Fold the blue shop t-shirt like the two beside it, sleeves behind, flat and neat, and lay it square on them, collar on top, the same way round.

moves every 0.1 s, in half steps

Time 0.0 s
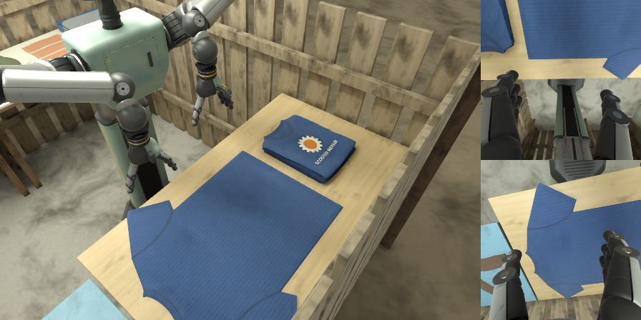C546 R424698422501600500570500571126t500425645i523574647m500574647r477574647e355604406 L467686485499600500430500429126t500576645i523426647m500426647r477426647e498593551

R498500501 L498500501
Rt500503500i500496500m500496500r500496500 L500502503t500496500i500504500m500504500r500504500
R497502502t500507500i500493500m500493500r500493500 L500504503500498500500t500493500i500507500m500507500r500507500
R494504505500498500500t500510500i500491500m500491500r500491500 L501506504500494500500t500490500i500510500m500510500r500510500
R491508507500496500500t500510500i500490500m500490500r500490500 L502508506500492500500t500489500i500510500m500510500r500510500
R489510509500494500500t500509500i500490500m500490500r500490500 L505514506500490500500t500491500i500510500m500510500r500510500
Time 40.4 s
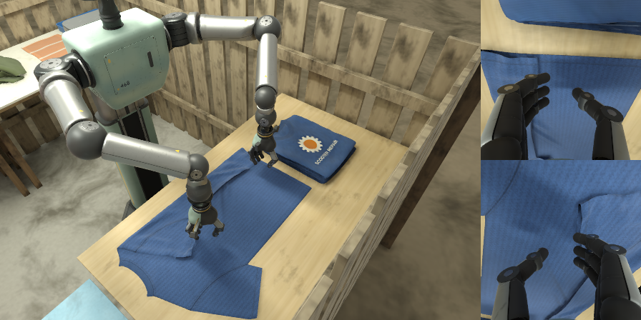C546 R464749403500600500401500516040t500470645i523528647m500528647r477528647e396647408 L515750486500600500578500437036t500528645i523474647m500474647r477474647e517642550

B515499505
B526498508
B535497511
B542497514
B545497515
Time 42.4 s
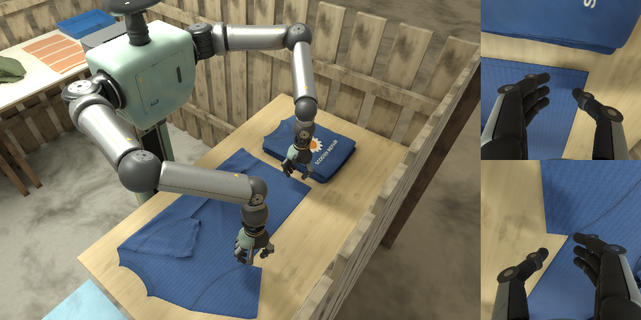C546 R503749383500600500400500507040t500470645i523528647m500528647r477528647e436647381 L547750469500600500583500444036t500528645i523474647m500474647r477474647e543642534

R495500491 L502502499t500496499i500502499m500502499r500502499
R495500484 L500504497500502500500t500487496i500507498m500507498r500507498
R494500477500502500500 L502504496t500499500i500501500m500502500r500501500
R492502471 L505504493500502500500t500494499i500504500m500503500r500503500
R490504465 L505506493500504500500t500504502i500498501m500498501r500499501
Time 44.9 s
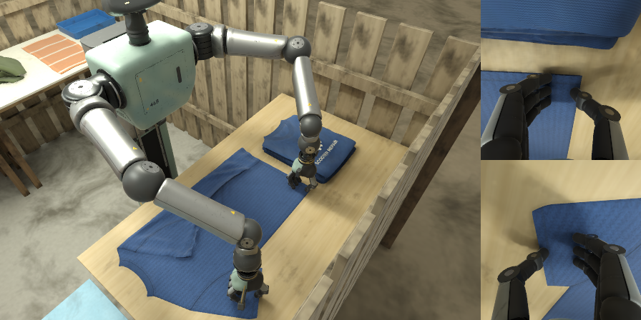C546 R498762357501600500401501512039t500471645i523527647m500527647r477527646e436656381 L552763464500600500578500437029t500524645i523477646m500477646r477477647e542650525

L497502500
L498504501
Rm500499500
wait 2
R496502501t500502500i500498500m500498500r500499500 L497504502t500498500i500501500m500501500r500502500
R494502502t500505500i500495500m500495500r500496500 L494504505t500495500i500504500m500504500r500505500
R491502502 L492504506
R491502502t500505500i500495500m500495500r500496500 L494502505t500495500i500504500m500504500r500505500
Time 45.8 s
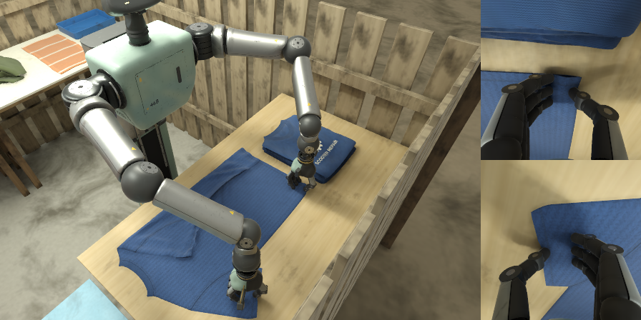C546 R498762357501600500401501512032t500474645i523524646m500524647r477524646e435656381 L551763465500600500578500437023t500521645i523481646m500480646r477481646e542650526

R491502502t500505500i500495500m500495500r500496500 L494502505t500495500i500503501m500504501r500504500
R491502502i500496500m500495500r500496500 L494504505t500495500i500503501r500504500
R491502502t500504500i500496500m500495500 L492504506t500495500i500504500m500504500r500504500
R491502502t500504500i500496500m500495500r500497500 L492504506t500495500i500504500m500505500r500504500
R491502502t500504500i500496500m500495500r500497500 L494504505t500495500i500504500m500504500r500504500
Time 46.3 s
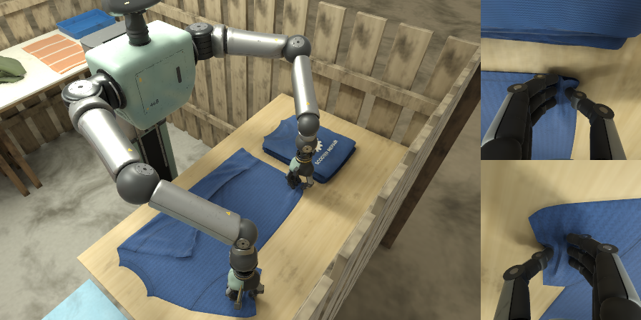C546 R496762357501600500401501512020t500480645i523517646m500517646r477519646e433656379 L549763466500600500578500437011t500515645i523488646m500487646r477487646e542650527

R491502502t500504500i500496500m500495500r500497500 L494504505t500495500i500503501m500504501r500504501
R491502502t500504500i500496500m500495500r500497501 L494504505t500495500i500503501m500504501r500504501
Rt500504500i500496501m500495500r500497501 Lt500495500i500504501m500504500r500504500
R494502502t500504500i500496500m500495500r500496500 Lt500494500i500504500m500505500r500505500
R491504502t500504500i500496500m500495500r500495500 Lt500494500i500505500m500506500r500505500
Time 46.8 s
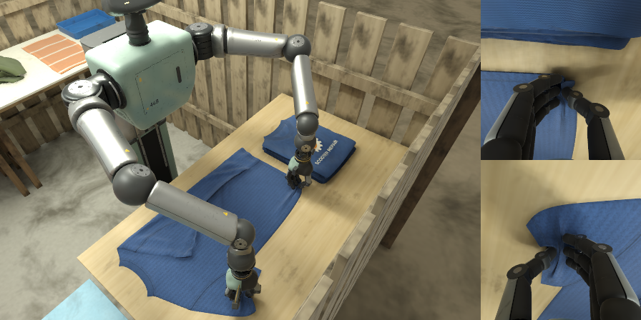C546 R494762357501600500401501512008t500485645i523511646m500510647r477514646e431655378 L549763466500600500578500437001t500510646i523493647m500491647r477493647e542650528

Rt500504500i500495500m500495500r500495500 Lt500498499i500505500r500505500
Rt500504500m500495500r500496500 Li500505500m500502499r500506500
Rt500504500i500496500m500495500r500495500 Lt500491496i500503498m500506497r500504498
Rt500505500i500495500m500494499r500495500 Lt500479490i500508496m500512495r500508496
Rt500505500i500495500m500498499r500495500 Lt500469482i500512493m500517492r500513492
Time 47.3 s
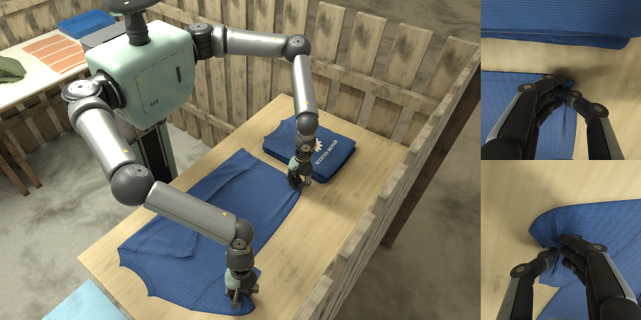C546 R494762357501600500401501512001t500488645i523505647m500507648r477507647e431655377 L549763466500600500578500437000t500509646i523499645m500492647r477498646e542650528

R498504501t500501500i500495500r500495500 Lt500468479i500512493m500520491r500514492
Ri500496500r500495500 Lm500521490
Rt500508497i500496499m500494498r500497499 Lt500477484i500503498
Rt500520490i500491495m500488495r500492495 L498506504t500481487r500502499
Rt500529483i500486492m500482492r500488493 Li500500501
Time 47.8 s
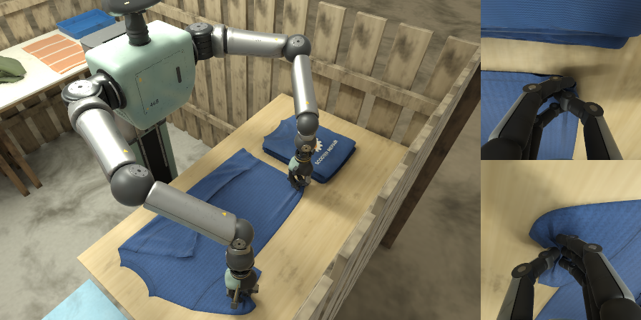C546 R494762357501600500401501512000t500489645i523500646m500507647r477500645e430655377 L549763466500600500578500437000t500497640i523510639m500488648r477511639e542649528

R494500502500502503500t500531481i500486492m500480491r500488493 L498504504
R491498505 L497504505
R492494506500504500500i500495497m500478490r500496498 L497502505t500481487
R489490509500506500500m500475489 L495498507i500501499m500525489r500501500
R487486510500506500500t500522485i500499500 L494496505
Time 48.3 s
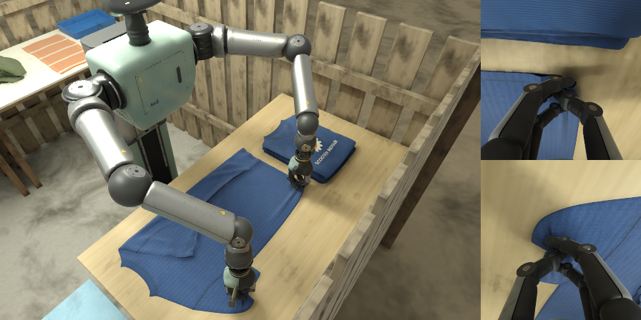C546 R492761358500600500401500516000t500504639i523487639m500514650r477489639e429654376 L548762467500600500578500437000t500496640i523510640m500487649r477511639e542649528

R485482510500506500500t500516489m500472487r500499500 L495494504
R481480512500508500500t500515490i500499500 L495490504t500481487i500501500
R481478515500508500500t500516489i500498500m500470486r500498500 L494490505r500501500
R480478516500510500500t500518488m500468486r500497500 L494490505t500481486i500502500m500528488r500502500
R478476517500512500500t500519488m500467486 L494490505
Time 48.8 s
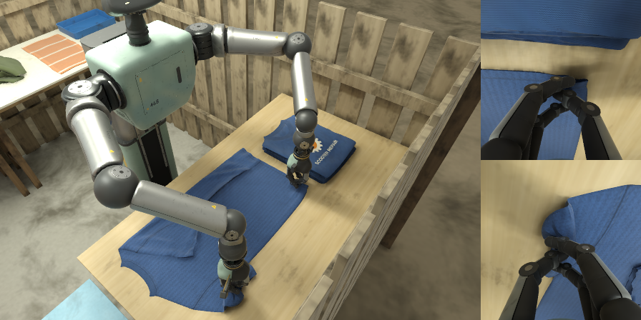C546 R488755362500600500403500523000t500504640i523486639m500516651r477488639e423650372 L547760468500600500578500437000t500495641i523512639m500486650r477512639e543648530

R476474518500512500500 L492488506m500529488
R473470521500514500500t500518487 L491488507t500511504i500484508m500510497r500483508
R470470521500514500500 L492490509
R470468523502514499500t500519486 L492490509i500486506r500486506
R468468525500516500500 L491490507t500487492i500504497m500518492r500504497
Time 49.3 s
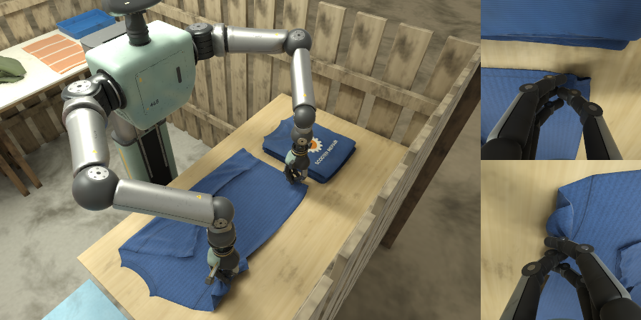C546 R481747367500600500406501535000t500504641i523485639m500517652r477486639e413646368 L545757469500600500578500437000t500504645i523498646m500490649r477498646e543646532

R467470526501518502500 L489490509t500502500i500498500m500506497r500498500
R467472526501518502500e474482493 L489492509t500503500m500504498r500497501
R465474527500518500500e472472494 L490492510e501488504
R465476530500518500500e472470494 L489492511t500501500m500505498r500498501
R462478530500518500500e469480493 L487494510t500499499m500505498
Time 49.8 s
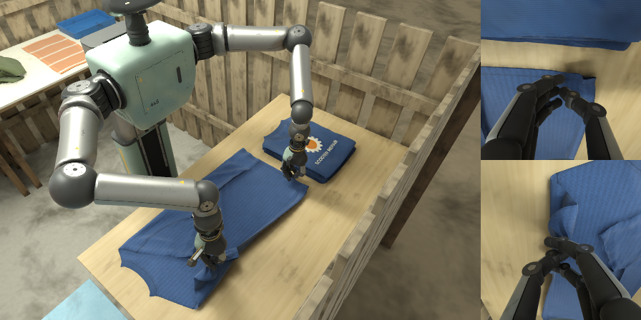C546 R472740374500600500414500551000t500505641i523485639m500517652r477486639e405640365 L543755472500600500578500437000t500506645i523497646m500491648r477497646e543644535

R461482531500518500500e467488493 L486496511m500505498
R462484530501518502500e473484495 L489496511i500501500
R462488530501518502500e482478499 L489496511
R463496531500518500500e478488497 L489500511t500498499m500505498
R461502531500518500500e473500495 L486500511
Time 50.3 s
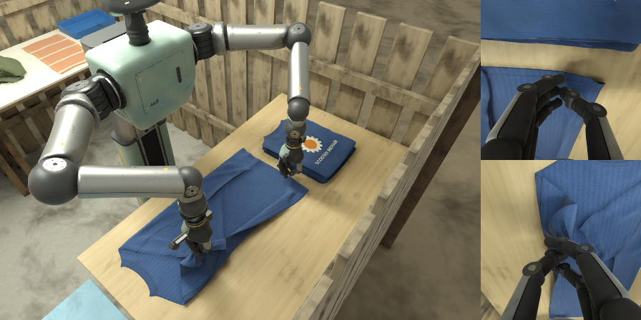C546 R462736382500600500424500565000t500504642i523485639m500517652r477486639e397636364 L540754474500600500578500437000t500505644i523497646m500491648r477497646e543643537

R462508530501518502500 L487500510
R462512530501518502500 L489502509
R463518531500518500500 L487506510
R465520530500518500500 L487506510
R465522527500518500500m500465484 L490506510
